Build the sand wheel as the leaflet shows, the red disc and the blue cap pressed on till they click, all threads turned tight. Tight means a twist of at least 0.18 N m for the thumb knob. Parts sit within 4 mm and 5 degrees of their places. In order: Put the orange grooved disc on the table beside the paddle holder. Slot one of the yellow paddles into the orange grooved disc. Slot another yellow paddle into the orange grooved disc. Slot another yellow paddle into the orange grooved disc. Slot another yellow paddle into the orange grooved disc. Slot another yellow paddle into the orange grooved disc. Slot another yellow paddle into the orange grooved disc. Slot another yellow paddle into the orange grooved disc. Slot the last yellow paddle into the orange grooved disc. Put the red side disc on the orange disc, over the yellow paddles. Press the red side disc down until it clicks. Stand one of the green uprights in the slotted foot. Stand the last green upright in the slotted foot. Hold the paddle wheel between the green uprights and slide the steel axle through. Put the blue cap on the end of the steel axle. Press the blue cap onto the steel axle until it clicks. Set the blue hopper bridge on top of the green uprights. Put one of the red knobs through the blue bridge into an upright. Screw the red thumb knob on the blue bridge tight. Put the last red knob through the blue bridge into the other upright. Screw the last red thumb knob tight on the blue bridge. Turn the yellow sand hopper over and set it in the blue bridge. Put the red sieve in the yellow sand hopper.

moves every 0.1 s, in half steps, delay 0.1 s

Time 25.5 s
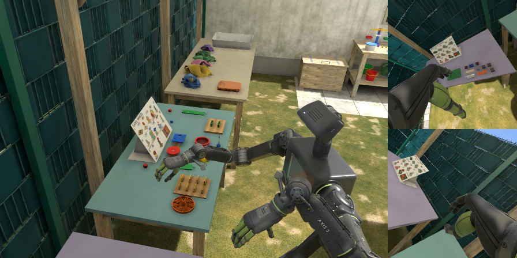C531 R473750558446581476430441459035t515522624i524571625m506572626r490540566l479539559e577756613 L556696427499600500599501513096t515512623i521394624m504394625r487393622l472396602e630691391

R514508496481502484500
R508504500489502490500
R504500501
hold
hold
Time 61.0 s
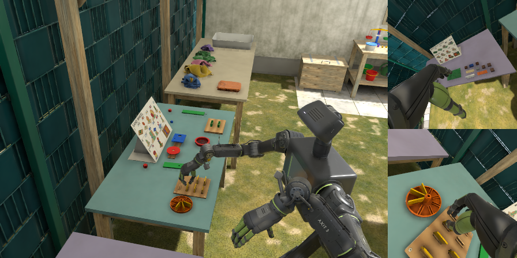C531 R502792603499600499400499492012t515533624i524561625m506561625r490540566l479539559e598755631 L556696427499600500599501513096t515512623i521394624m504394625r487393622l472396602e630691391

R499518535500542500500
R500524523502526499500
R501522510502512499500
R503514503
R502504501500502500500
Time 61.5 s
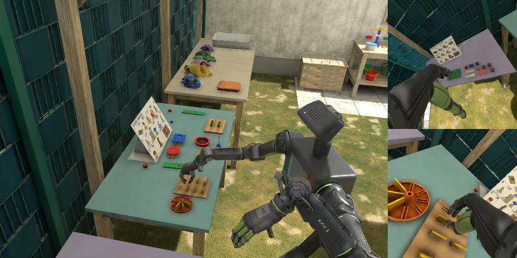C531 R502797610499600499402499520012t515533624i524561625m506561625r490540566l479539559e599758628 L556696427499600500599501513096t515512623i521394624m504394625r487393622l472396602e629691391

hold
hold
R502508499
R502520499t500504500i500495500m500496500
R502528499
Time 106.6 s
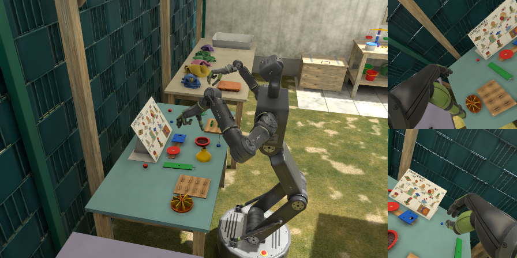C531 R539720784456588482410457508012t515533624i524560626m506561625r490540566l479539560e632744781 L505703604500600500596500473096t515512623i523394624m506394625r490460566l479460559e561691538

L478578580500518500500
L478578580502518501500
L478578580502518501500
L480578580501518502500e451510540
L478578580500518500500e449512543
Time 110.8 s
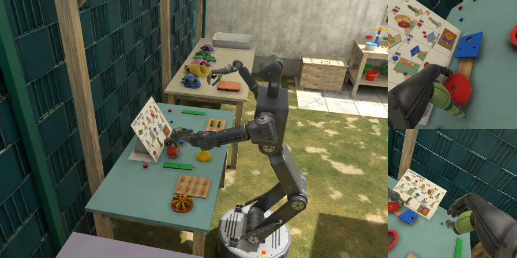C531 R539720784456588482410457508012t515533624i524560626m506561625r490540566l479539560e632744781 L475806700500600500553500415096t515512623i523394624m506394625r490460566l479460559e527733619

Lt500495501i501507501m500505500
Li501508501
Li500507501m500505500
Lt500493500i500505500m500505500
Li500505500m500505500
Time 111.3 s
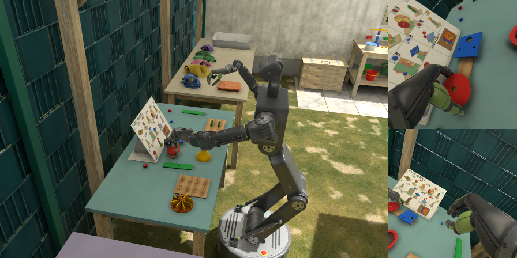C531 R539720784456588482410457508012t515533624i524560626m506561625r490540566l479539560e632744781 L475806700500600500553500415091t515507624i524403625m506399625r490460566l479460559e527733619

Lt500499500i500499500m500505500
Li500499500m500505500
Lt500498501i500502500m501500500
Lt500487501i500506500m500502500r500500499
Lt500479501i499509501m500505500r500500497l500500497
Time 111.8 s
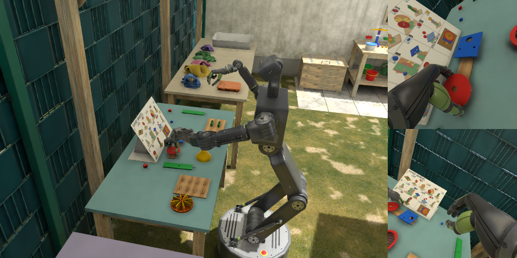C531 R539720784456588482410457508012t515533624i524560626m506561625r490540566l479539560e632744781 L475806700500600500553500415087t515506624i524404625m506404625r490460566l479460559e527733619

Lt501476501i499511501m500510500
Li499512502r500500497
Lt501480501i499513502m500511500r500500497l500500498
Lr500500497l501500498
L503496497t501479501r500500497l501499498
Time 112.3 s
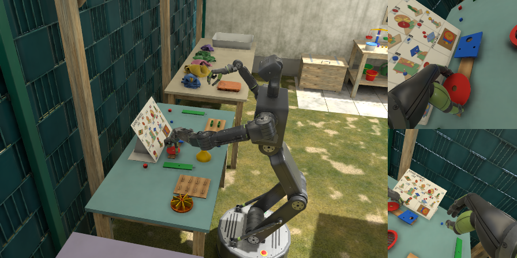C531 R539720784456588482410457508012t515533624i524560626m506561625r490540566l479539560e632744781 L475806700500600500553500415083t515502624i524404625m506404625r490460562l479460556e527733619

L503490497r500500497l500499498
L501480498e495484497
L501462498r500499497l500500498e490474492
L502446499e489470489
L502448499l500499498e491474490
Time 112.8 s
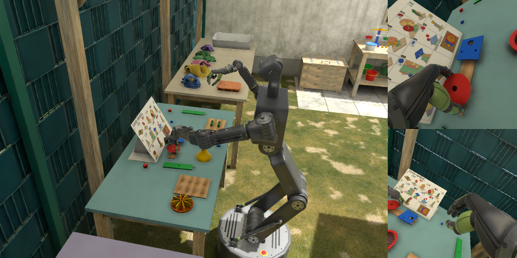C531 R539720784456588482410457508012t515533624i524560626m506561625r490540566l479539560e632744781 L475800700500600500553500415083t515502624i524404626m506404625r491459558l479459553e526730617

L501458498r499499499e494478491
L503476497
hold
Lr500499499
hold
hold
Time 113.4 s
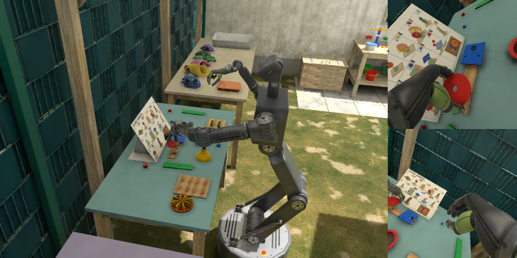C531 R539720784456588482410457508012t515533624i524560626m506561625r490540566l479539560e632744781 L476793700500600500553500415083t515502624i524404626m506404625r490458556l478458551e524725615

hold
hold
L503498497
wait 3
L505498480500502500500
L508498461500506500500
L511498433502510499500
L515498409502514499500
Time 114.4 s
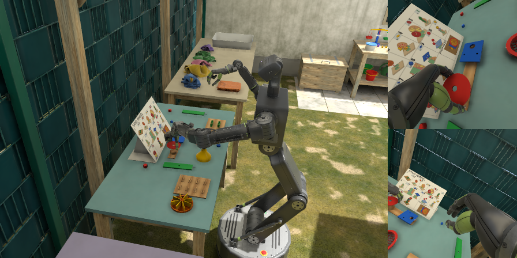C531 R539720785456588482410457508012t515533624i524560626m506561625r490540566l479539560e632744781 L476793696500600500552500414083t515502624i524404626m506404625r490458556l478458551e523725610

L517498392500518500500
L519498387500520500500e515494401
L519500385500520500500e522492403
L519500385500518500500e529496407
L521500385499518498500e536500412
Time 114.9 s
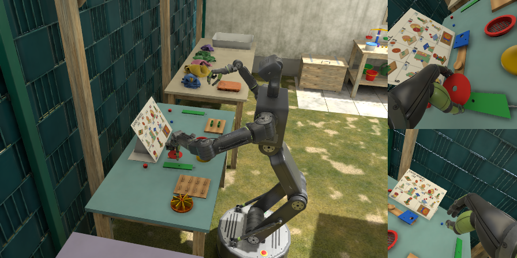C531 R539720784456588482410457508012t515533624i524560626m506561625r490540566l479539560e632744781 L480794668499600500537501407083t515502624i524404626m506404625r490458556l478458551e527725583

L519498385499520498500e540502419
L519500385499520498500e540498427
L519500385500520500500e542496433
L517500386500520500500e546496438
L519500385500520500500e545496444
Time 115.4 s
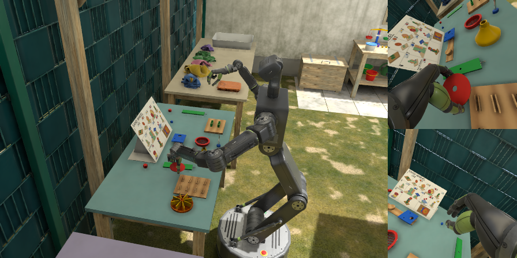C531 R539720784456588482410457508012t515533624i524560626m506561625r490540566l479539560e632744781 L485794637499600500520500402083t515502624i524404626m506404625r490458556l478458551e538724561

L518500383500520500500e541492452
L519500385499518498500e537490459
L517500386499518498500e534492466
L518502388500520500500e532492471
L518502390500520500500
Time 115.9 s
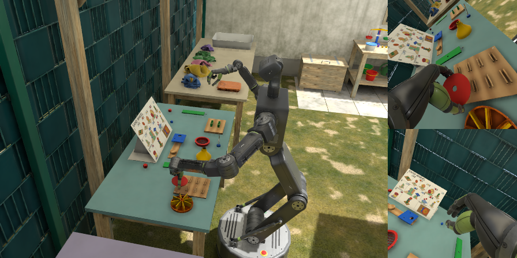C531 R539720784456588482410457508012t515533624i524560626m506561625r490540566l479539560e632744781 L490794605500600500502500400083t515502624i524404626m506404625r490458556l478458551e549722547

L518504396500518500500
L513510418500514500500
L510518444498510501500
L506518469
L503514489t502479501i500511501m499510500r500499500
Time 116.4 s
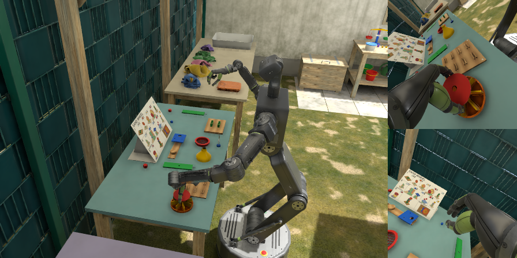C531 R539720784456588482410457508012t515533624i524560626m506561625r490540566l479539560e632744781 L494797581500600501487501401083t515502624i524404626m506404625r490458556l478458551e555721543

L501506498
L500502500
hold
L502498501500502500500
hold
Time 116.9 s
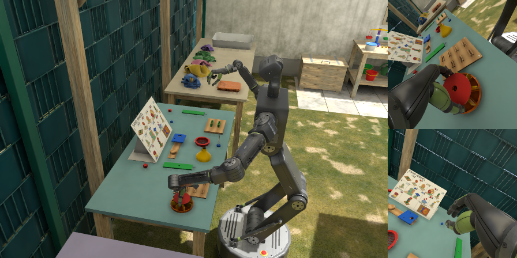C531 R539720784456588482410457508012t515533624i524560626m506561625r490540566l479539560e632744781 L494800579500600500487500401083t516503624i524404625m506404625r490457556l478458551e555722544

L502498499500500500500
hold
L501504502501500498500
L500508506500500494500
L500506506
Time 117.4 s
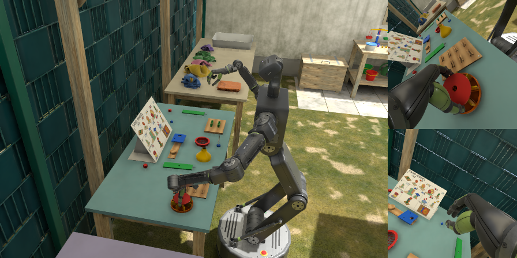C531 R539720784456588482410457508012t515533624i524560626m506561625r490540566l479539560e632744781 L494800580501600501486501401083t516503624i524404625m506404625r490457556l478458551e554723544

hold
Lt500479501
hold
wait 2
L501498498
hold
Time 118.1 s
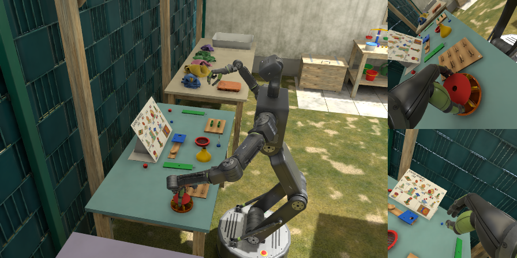C531 R539720784456588482410457508012t515533624i524560626m506561625r490540566l479539560e632744781 L494801580503600500487501401083t516503624i524404625m506404625r490457556l478458551e553724545

hold
hold
L502500499
L502502499
L502502501
hold
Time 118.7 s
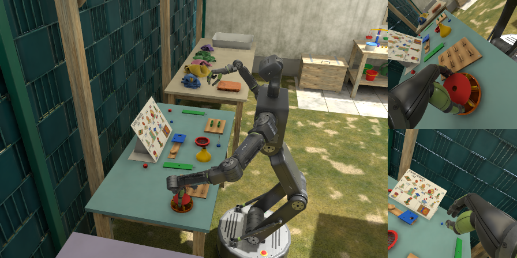C531 R539720784456588482410457508012t515533624i524560626m506561625r490540566l479539560e632744781 L494802580503600500487501401083t516503624i524404625m506404625r490457556l478458551e553724545

L502500499
Lt499479501
hold
L502498499
hold
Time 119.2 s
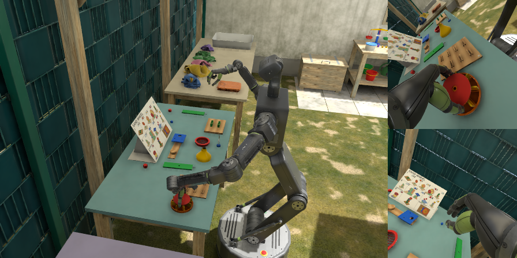C531 R539720784456588482410457508012t515533624i524560626m506561625r490540566l479539560e632744781 L494802580503600500487501401083t514503624i524404625m506404625r490457556l478458551e553724546

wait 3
L500498500
hold
hold
Lt502479501
hold
Lt501490501i500506501m500505500
Lt499500500i500501500m500500501
Lt499502500i500498500m500498500
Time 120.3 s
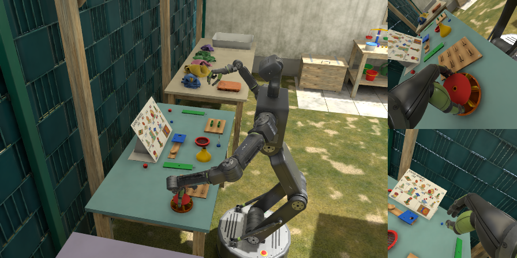C531 R539720784456588482410457508012t515533624i524560626m506561625r490540566l479539560e632744781 L494802580503600500487501401084t515503624i524404625m506404625r490457556l478458551e553724546

Lt499504500i500496500m500496500
Lt500509499i500491499m500490500r500501502l500501501
Lm500491500r500500504l500502504
Lt501504499m500495499r500502506l500501503
Lr500501503l501501505
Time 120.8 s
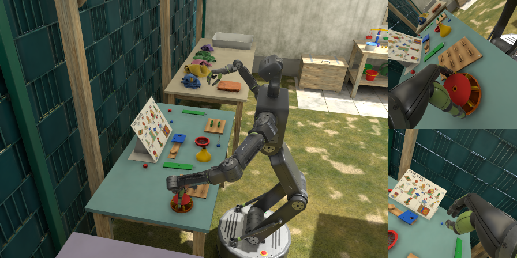C531 R539720784456588482410457508012t515533624i524560626m506561625r490540566l479539560e632744781 L494802580503600500487501401096t514513623i524394624m506394626r490458559l478460553e553724546

Lr500500502l501501504
Lr500500502l501501504
Ll500500502
Lr500500502l500500502
Lr500500502
hold
Lr500501501
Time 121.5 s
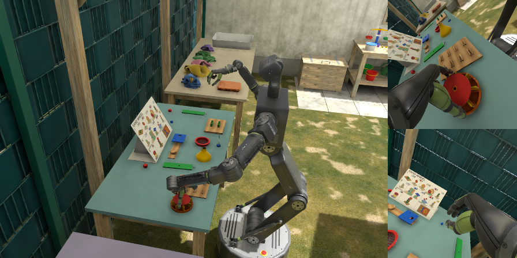C531 R539720784456588482410457508012t515533624i524560626m506561625r490540566l479539560e632744781 L494802580503600500487501401096t515512623i524394624m506394625r490459565l479461560e553724546

Lr500501501
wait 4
L502494499501500502500
L504484499
L504478499501500504500
L504478499499500504500
L504482499
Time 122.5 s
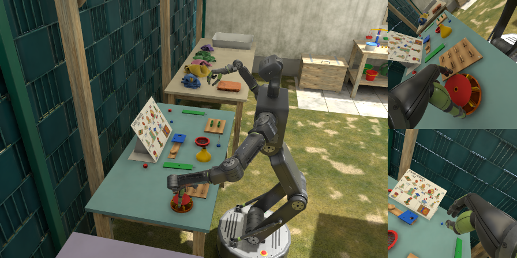C531 R539720784456588482410457508012t515533624i524560626m506561625r490540566l479539560e632744781 L494799580501600501486501401096t515512623i524394624m506394625r490460566l479461560e554723544

L502490499
hold
hold
Lt500483501i499512501m501513500
hold
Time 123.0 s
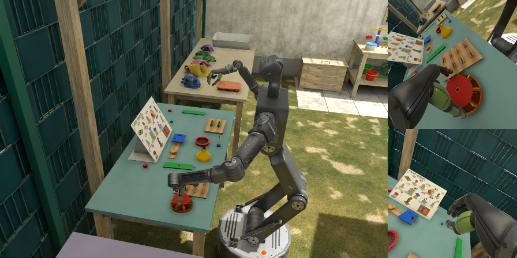C531 R539720784456588482410457508012t515533624i524560626m506561625r490540566l479539560e632744781 L494797580500600500487500401096t515512623i524394624m506394625r490460566l479461560e555722543

Lt500485501i500513500m500513500
Lt500487500i500511499m500513500
Lt500486500i500512500m500512500
Lt500487500i500513500m500512500
Lt500489500i500513500m500512500
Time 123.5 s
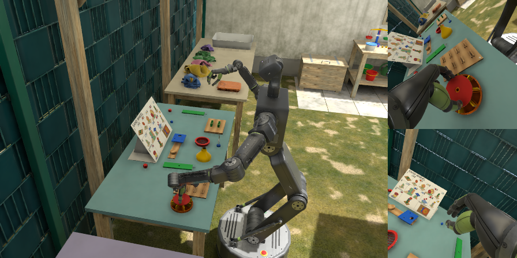C531 R539720784456588482410457508012t515533624i524560626m506561625r490540566l479539560e632744781 L494797580500600500487500401058t515488624i524415625m506415625r490460566l479461560e555722543

Lt500491500i500512500m500512500
Lt500499500i500504500m500505500
Lt501489498i499506499m500505499r500500499l500500499
Lt500498500i500504500m500504500r500500501l501500500
Lt500498500
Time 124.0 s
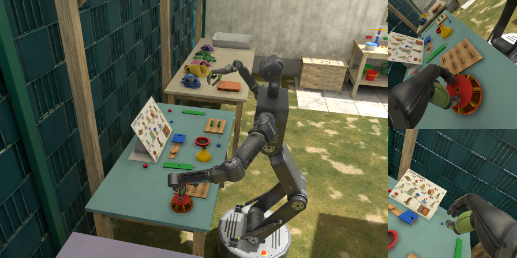C531 R539720784456588482410457508012t515533624i524560626m506561625r490540566l479539560e632744781 L494797580500600500487500401033t515477624i523429625m506428625r490460566l479461560e555722543

Lt501488497i500506499m500506498r500500499l500500499
Lt503469488i498515495m499515494r500500497l500500497
L502500499t500494499i500503500m500503500r500500499l500500499
L502502499t499513504i501494502m500495503r500500501l500500501
L502506499
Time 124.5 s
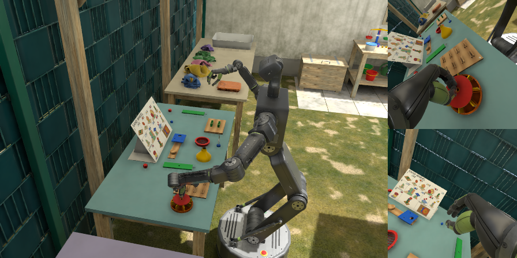C531 R539720784456588482410457508012t515533624i524560626m506561625r490540566l479539560e632744781 L494798580500600500487500401000t517454618i522442622m506442621r490460564l479461558e555722543

L501510498t499512503
L501512498
L501512496
L500516494
L502518493500500500500t499502500
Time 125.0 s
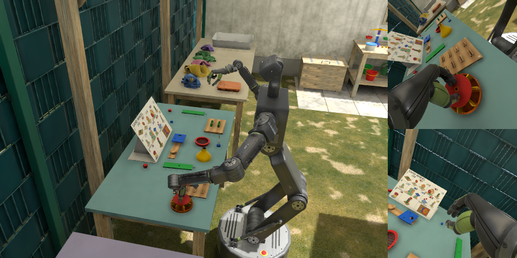C531 R540720784456588482410457508012t515533624i524560626m506561625r490540566l479539560e632744781 L494799580500600500487500401025t516473624i524432625m506433625r490460566l479461559e554723544

L502520493
hold
Lt499502501
Lt499503501m500499500
hold
L502522493
L502526491
L501532489t498504501e493506506
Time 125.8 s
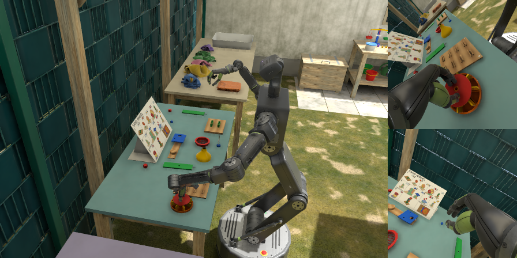C531 R540720784456588482410457508012t515533624i524560626m506561625r490540566l479539560e632744781 L494799580500600501487500401025t516473624i524432625m506432625r490460566l479461559e554723544

L501536487
L501538487t498505502
L501538487t499500501i499503500m500502500
L501536489t500493499i499506499m500505499r500500498l500500498
L502532493t500488497i498510498m500507498r500500497l501500497
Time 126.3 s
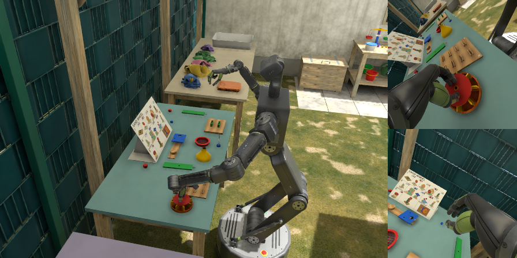C531 R540720785456588482410457508012t515533624i524560626m506561625r490540566l479539560e632744781 L494799579499600501487501401024t516471624i524430625m506432625r490460566l479461559e553723545

L503522497t500491497i499509498m500505498
L502512501t500494499i499508499m500501500r500500497l501499497
L502494499t499511503i500500501m500494502r500500502l500500502
L502476501t499512503i500496502
L503464503l500500503
